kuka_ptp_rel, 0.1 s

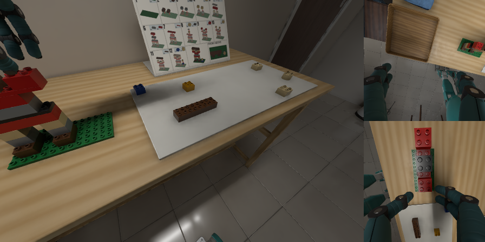R joints 110 35 -83 90 98 -80 91, 472 19 941, 2 3 -100, 97 -23 1, 43, tips 0 -31 145, 12 29 146, -12 30 147. L joints 106 94 -67 96 -72 106 -60, 441 401 1125, 1 0 -100, 0 -100 0, 126, tips 0 75 145, 12 -74 147, -12 -74 147. Torso joints 454. Base. Head -39 46. Camera 169 -50 999, 54 -44 -72, -63 -78 0

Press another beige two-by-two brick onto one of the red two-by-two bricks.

R: PTP_REL {A1 -0.36, A2 3.38, A3 -0.98, A4 4.19, A5 0.15, A6 0.75, A7 0.08}
R: GRIP(51.5)
L: PTP_REL {A1 -0.23, A2 -0.04, A3 -0.13, A4 -0.05, A5 -0.04, A6 -0.18, A7 -0.12}
